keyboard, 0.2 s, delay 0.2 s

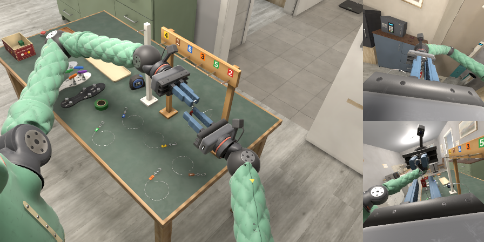R 62 639 665, -67 -16 73, 73 9 68, 26. L 60 591 672, 67 13 -73, -73 -9 -68, 14. Camera 1006, 4 71 70, 100 -5 0

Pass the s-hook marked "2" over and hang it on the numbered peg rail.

R> x26 L> x13
